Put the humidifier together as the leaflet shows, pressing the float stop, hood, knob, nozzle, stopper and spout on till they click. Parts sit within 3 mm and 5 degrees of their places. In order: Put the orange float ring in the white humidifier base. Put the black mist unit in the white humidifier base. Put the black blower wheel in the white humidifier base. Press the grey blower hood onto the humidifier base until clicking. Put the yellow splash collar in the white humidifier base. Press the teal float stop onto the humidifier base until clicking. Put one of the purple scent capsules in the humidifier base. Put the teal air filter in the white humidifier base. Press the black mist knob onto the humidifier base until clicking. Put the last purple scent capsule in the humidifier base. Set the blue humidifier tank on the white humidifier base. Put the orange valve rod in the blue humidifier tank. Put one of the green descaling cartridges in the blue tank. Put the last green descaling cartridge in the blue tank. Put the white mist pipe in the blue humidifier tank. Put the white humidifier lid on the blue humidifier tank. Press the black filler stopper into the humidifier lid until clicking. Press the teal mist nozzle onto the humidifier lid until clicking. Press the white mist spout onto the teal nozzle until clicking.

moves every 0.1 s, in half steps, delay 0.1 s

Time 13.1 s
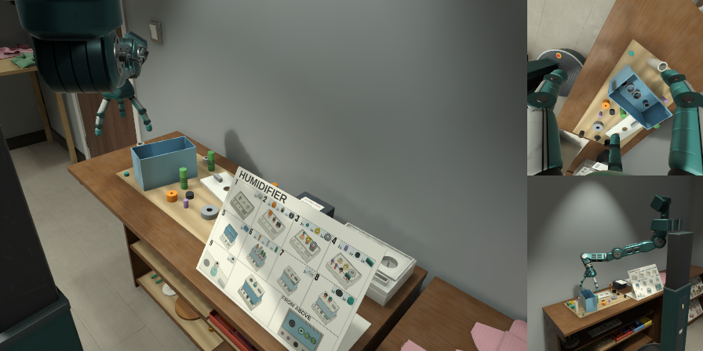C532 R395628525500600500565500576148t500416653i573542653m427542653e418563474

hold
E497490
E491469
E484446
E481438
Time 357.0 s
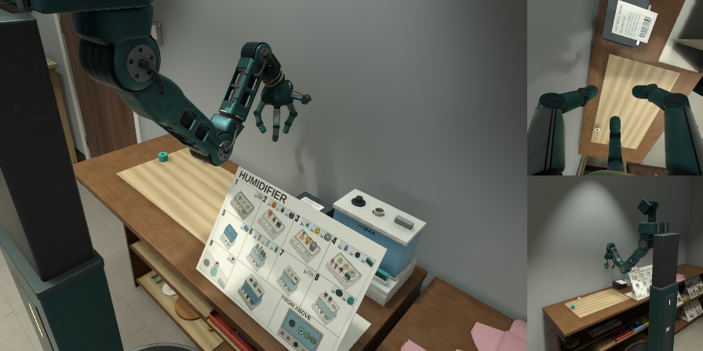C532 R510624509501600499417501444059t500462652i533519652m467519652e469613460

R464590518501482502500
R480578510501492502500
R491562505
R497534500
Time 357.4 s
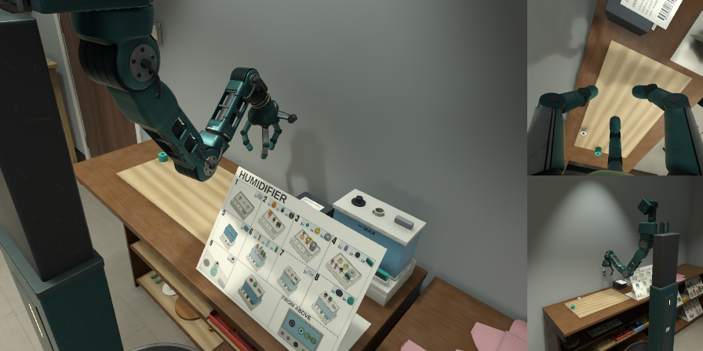C532 R505641512500600500422500437059t500462652i533519652m467519652e463619454

R499512498
hold
hold
hold
B500500506
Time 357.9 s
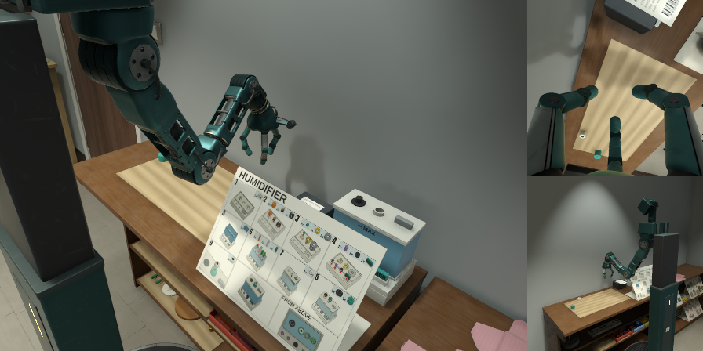C532 R505643512500600500422500437059t500462652i533519652m467519652e462620453

B500500517
B500500531
R498500501 B500500543
R497500502 B500500553
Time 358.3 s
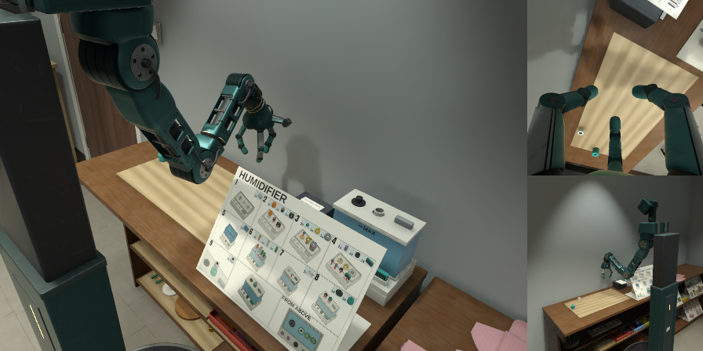C532 R498643517500600500426500433059t500462652i533519652m467519652e458620456

B500500561
B500500568
B500500574
B500500577
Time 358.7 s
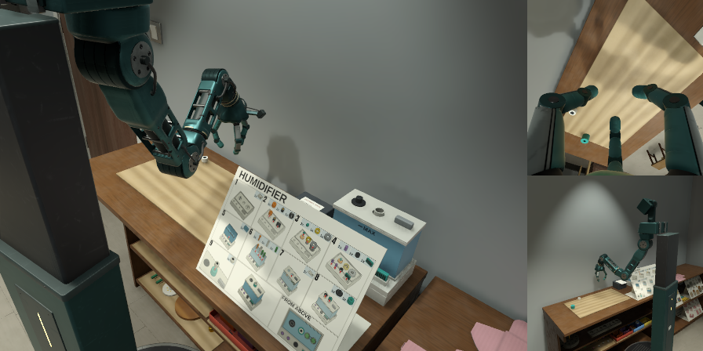C532 R475643528500600500440500420059t500462652i533519652m467519652e446620461

R498500501 B500500578
B500500577
B500500575
B500500570
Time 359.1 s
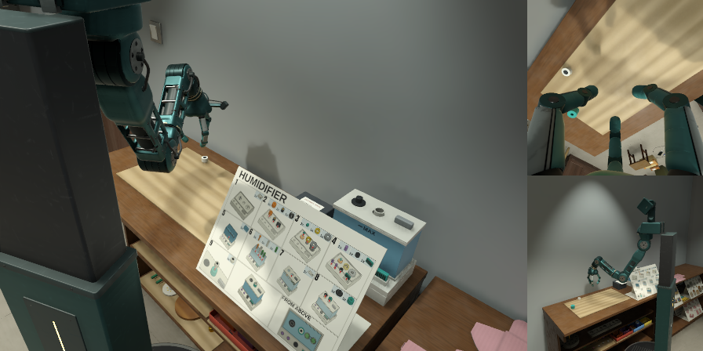C532 R440643537500600500462500407059t500462652i533519652m467519652e432620464

B500500562
R502498500 B500500553
B500500542
R502500500 B500500531
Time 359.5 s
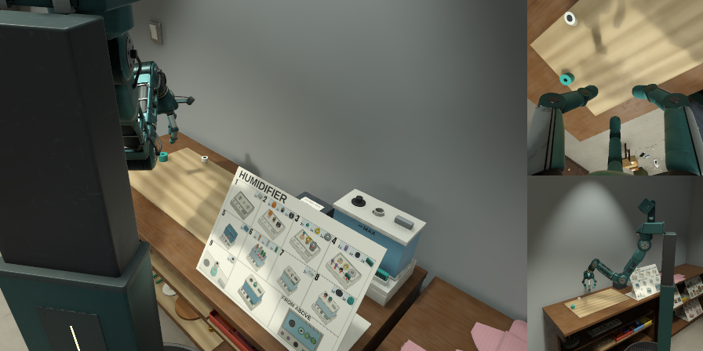C532 R420642537500600500477500403059t500462652i533519652m467519652e422620464

B500500519
R504500500 B500500508
R504500500
hold
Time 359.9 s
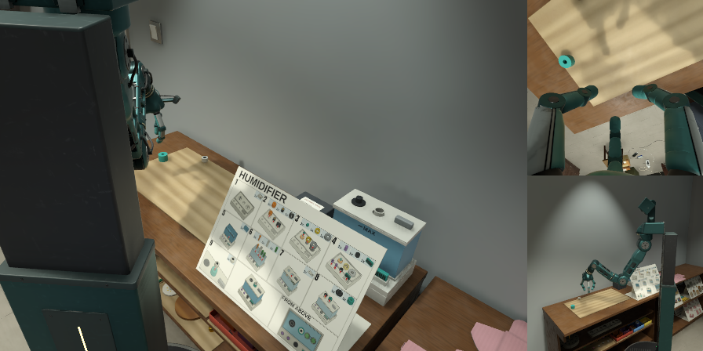C532 R413643537500600500482500402059t500462652i533519652m467519652e420620464

hold
hold
hold
R500506500
R500520500e500518500
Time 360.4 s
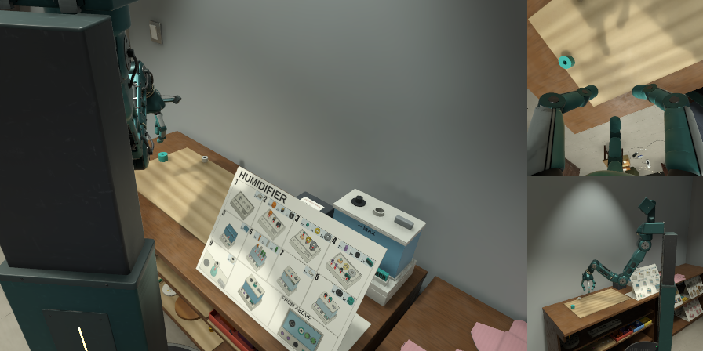C532 R414643537500600500481500402059t500462652i533519652m467519652e420620464

R500536500e500536500
R500546500e500546498
R500550500e500544496
R500546500e500542498
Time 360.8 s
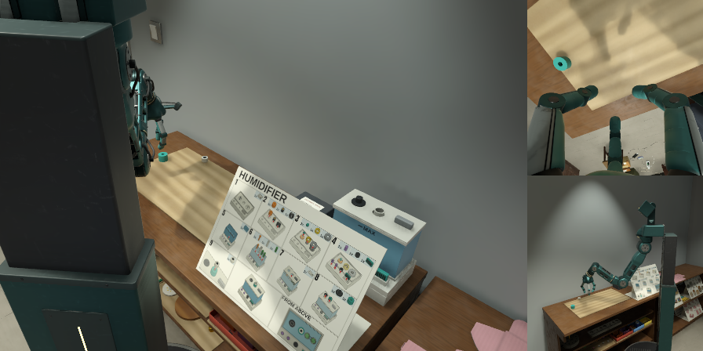C532 R414652537500600500481500402059t500462652i533519652m467519652e420629463

R500534500e500540502
R500518500e500530506
hold
hold
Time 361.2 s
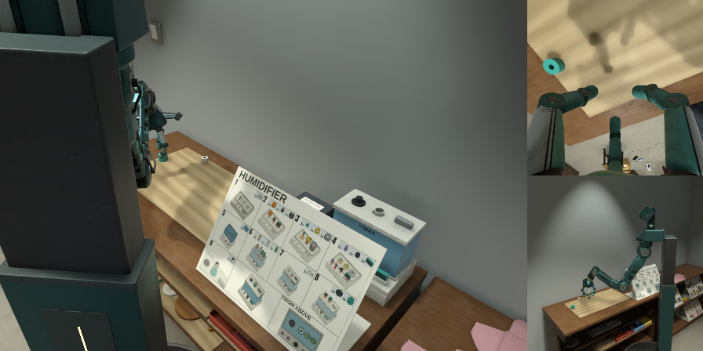C532 R414657537500600500481500402059t500462652i533519652m467519652e420635464

hold
hold
R500502502
R499498516
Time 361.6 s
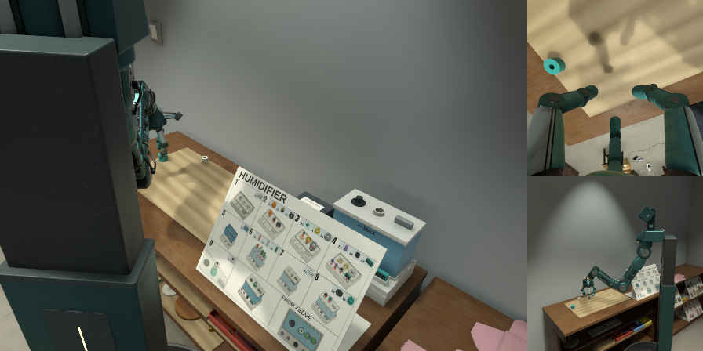C532 R414657537500600500481500402059t500462652i533519652m467519652e420634464

R497496534502500500500
R496504552504500502500
R495514568504500502500
R494524582506500502500
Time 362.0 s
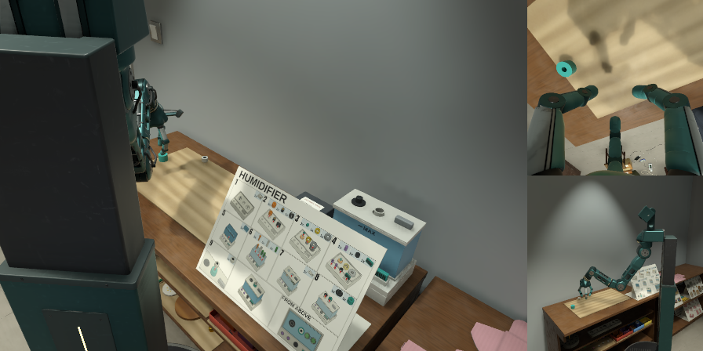C532 R413658547499600502481501402059t500462652i533519652m467519652e419630471

R492532588508500502500
R492538586508502502500
R492540582508502502500
R495538572508500502500
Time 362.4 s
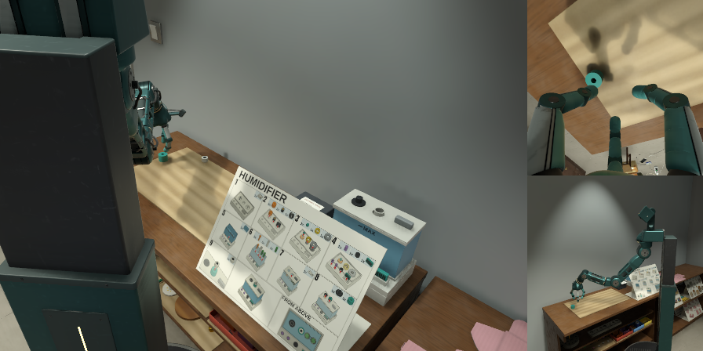C532 R411666565498600505481505402059t500462652i533519652m467519652e418621481

R496538556
R499536534
R499532514
R500520504
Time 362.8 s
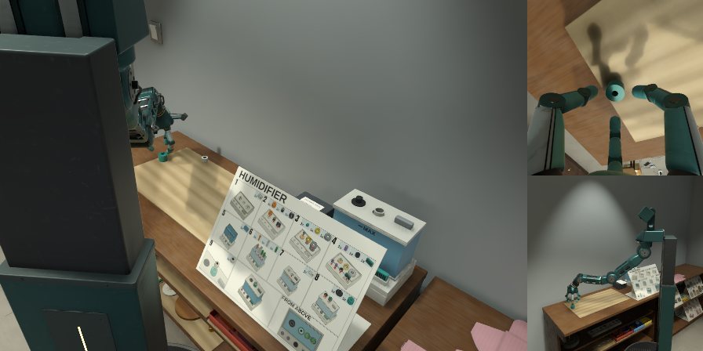C532 R410674574497600507481506402059t500462652i533519652m467519652e418615487

R498510500
R500504500502500500500
R500504500
hold
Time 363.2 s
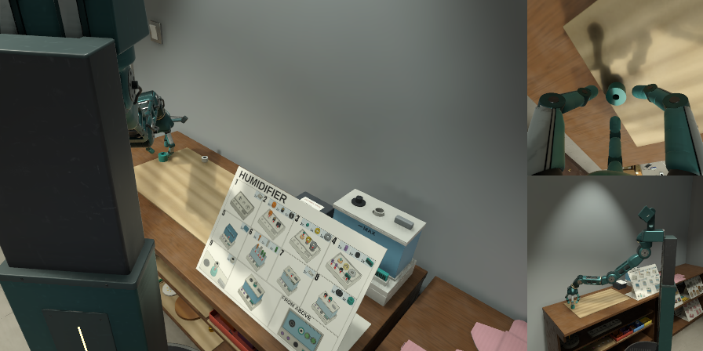C532 R410675574497600508481507402059t500462652i533519652m467519652e418615487

hold
hold
R500508498t500505500i497498500m504498500
R500518498
R500526498t500505500i497498500m504498500
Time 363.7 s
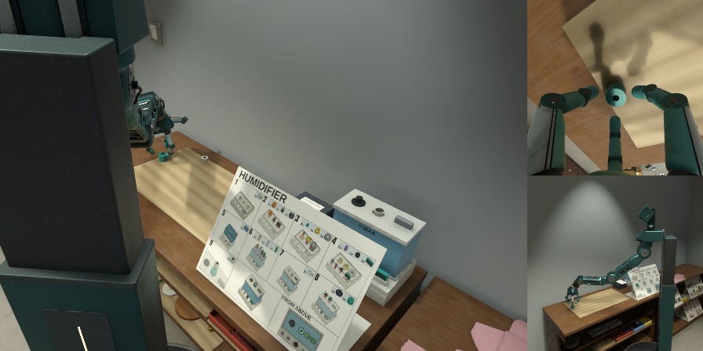C532 R410677573497600508481507402053t500466652i531518652m470517652e418615486

R500524500t500505500i497498500m504498500
R500520500t500505500i497498500m504498500
R500514500t500505500i497498500m504498500
R500508500t500505500i497498500m504498500
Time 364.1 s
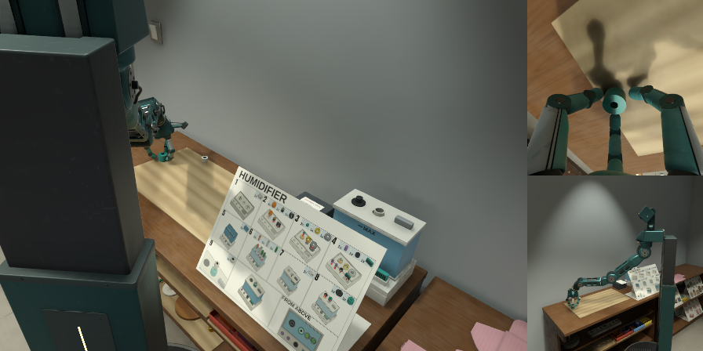C532 R410681574497600508481507402043t500472652i527516652m474515652e418615487

Rt500505500i497498500m504498500
Rt500505500i497498500m504498500
Rt500505500i497498500m504498500
Rt500505500i497498501m504498500
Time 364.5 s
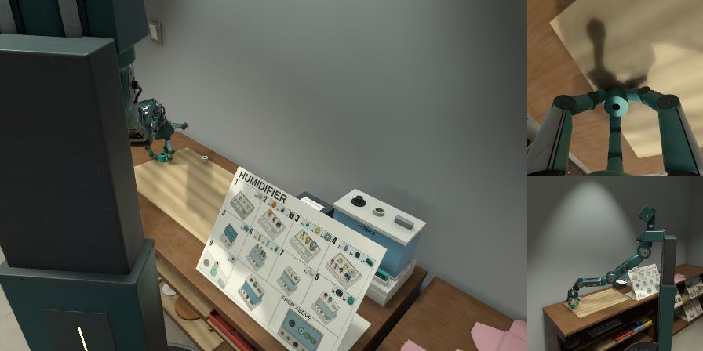C532 R410682574497600508481508402033t500478653i524514652m478513652e418615487

Rt500499500i497498501m499500500
Rt500505497i494497497m507496497
Rt500511494i487493493m514492493
Rt500512495i488493494
Rt500510496
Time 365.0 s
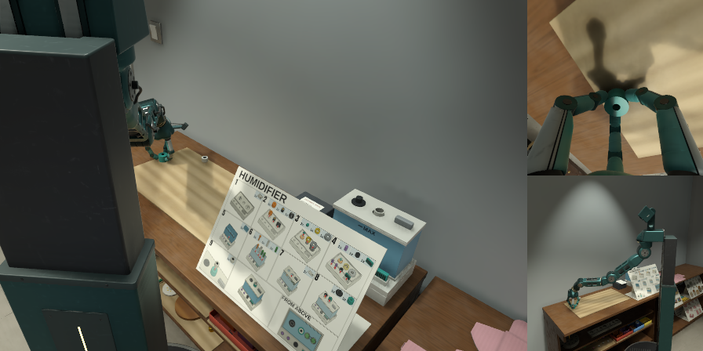C532 R410682574497600508481508402030t500479652i522513652m479512652e418615487

R500496500
R500478500
R502458498
R516442493500502500500
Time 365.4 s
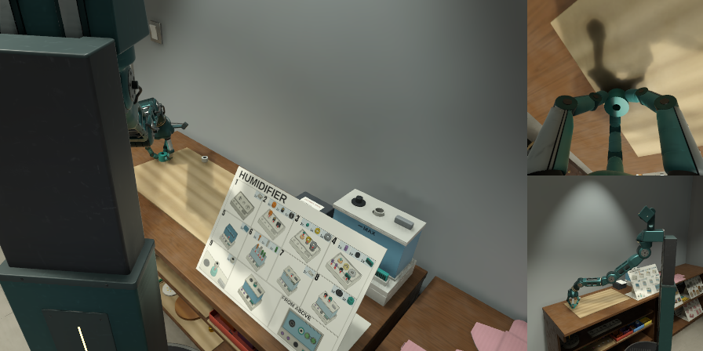C532 R410679574497600508481508402030t500479652i522513652m479512652e418616486

R533432485500506500500
R553430476498510502500t500511495i487492494m515491493
R571432469498514502500t500513495i485491493m516490492
R584440466498518502500t500514494i483490492m518489491
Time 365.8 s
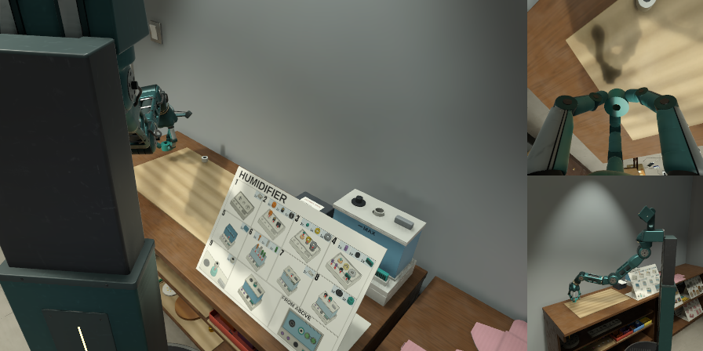C532 R419664570497600509476508403030t500479652i522513651m479512652e423620482

R588444464498520500500
R590448462496522500500
R590450460496522500500
R590454458496524502500
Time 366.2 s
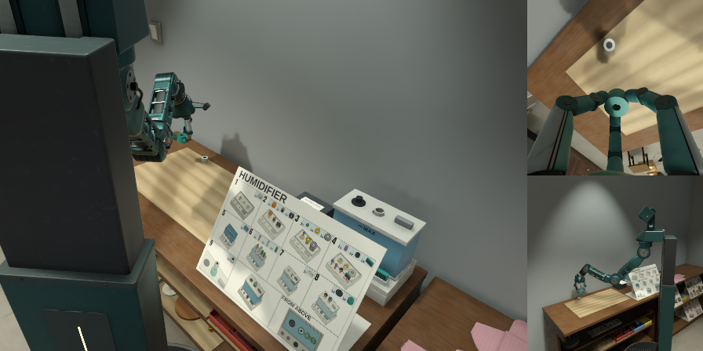C532 R437652562497600508461507408029t500480652i522513651m480512652e431623480

R590456458496524502500
R592456456496526500500
R592458456498526500500
R590460454498528502500
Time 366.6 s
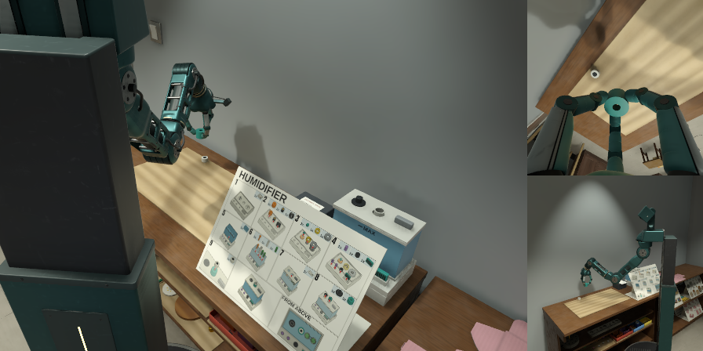C532 R457643552498600507445505417029t500480652i522513651m480512652e439623479

R590460452496528502500
R590462452496528500500t500512495i485491493m516490492
R590464450498528500500t500511496i487492494m514491494
R588464448498530502500t500509497i489493495m512492495
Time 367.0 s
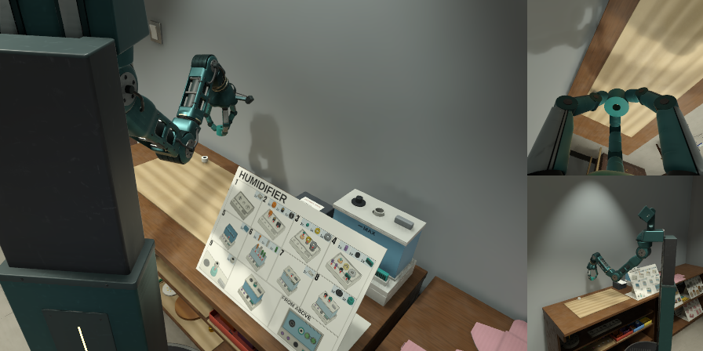C532 R476635542498600506429503430029t500480652i522513651m480512652e449620479

R586464446496530502500t500510496
R586466444496530500500m512492494
R587468442498532500500m512492494
R585470440498532500500
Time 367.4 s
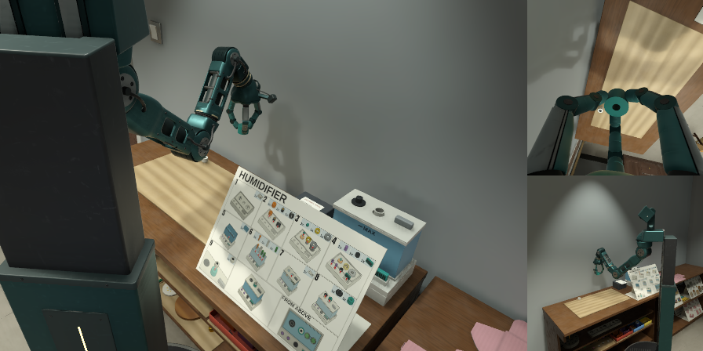C532 R495627530498600505415501447030t500479652i522513652m479512652e460617477

R585470438496532500500
R583472437496532500500
R583472435498532500500
R581474431498532500500
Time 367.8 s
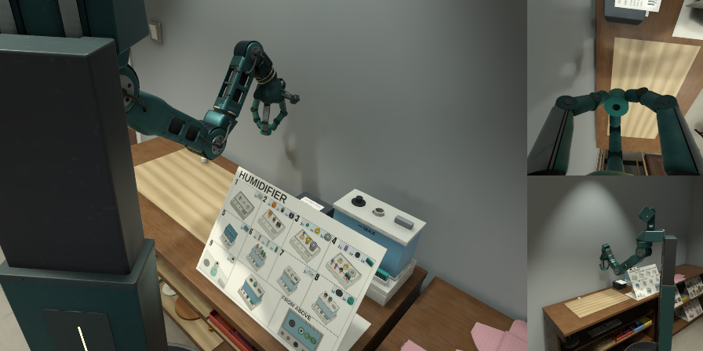C532 R513621516498600504405500469030t500479652i522513652m479512652e471612474

R579476429498532500500
R577478427498530500500
R575478427498530500500
R575480425498530500500m512492494
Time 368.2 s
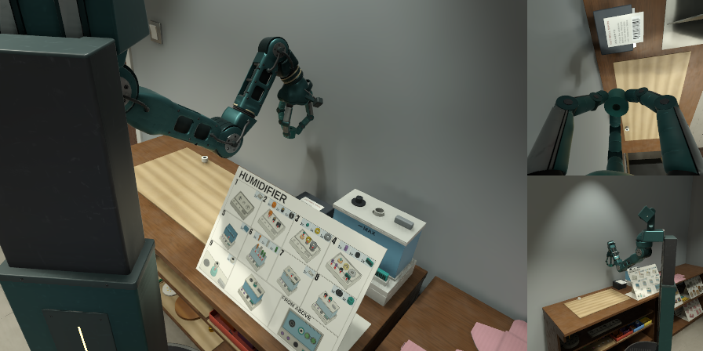C532 R530616501499600503400499492030t500479652i522513652m479512652e482607468

R575482423498530500500m512491494
R573486423498530500500m512491494
R573488421498530498500m512491494
R572492419498530498500m512491494
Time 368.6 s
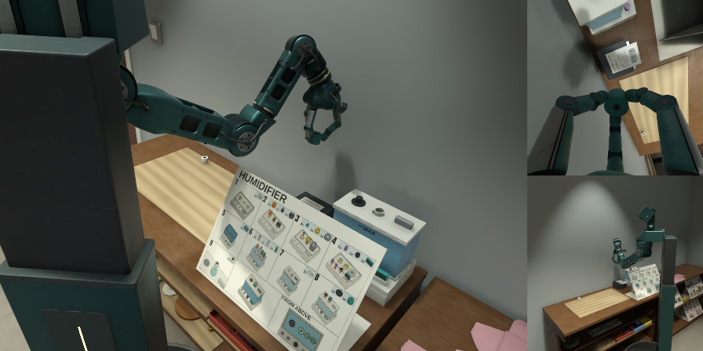C532 R546613484499600502401498515030t500479652i522513652m479512652e492601460

R570494417498528500500m512491494
R570498417498526500500m512491494
R570504417498526498500t500511495i488493494m513491493
R568510417498526498500t500512494i486492493m515490492
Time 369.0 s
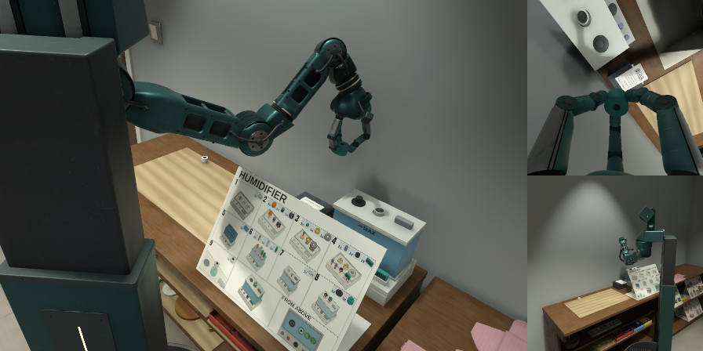C532 R561612466499600501406498535030t500479652i522513652m479512652e500595451

R566518417498524498500t500514494i484490492m516489491
R563532421498520498500i483490492m517488491
R559546426498518498500t500514494m517488491
R547564442500514498500m517488491
